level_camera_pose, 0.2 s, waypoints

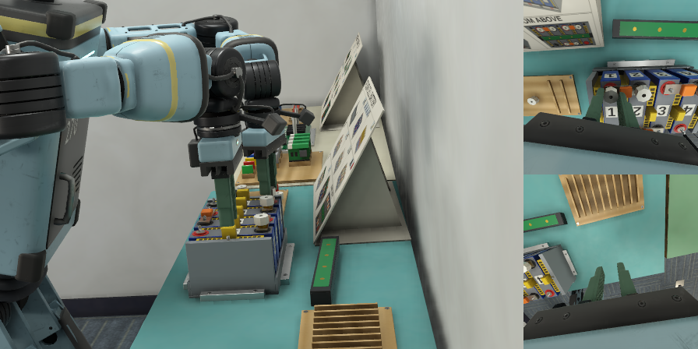R -81 364 1143, 0 100 -2, -9 -2 -100, 24. L -25 438 1532, -1 100 0, -34 0 -94, 25. Base. Camera 572, -2 26 97, 100 9 0
R480591536500600498491498400024 L494609633499600500466500406025 B500500500

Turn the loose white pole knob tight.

L494609633500600500426500432019
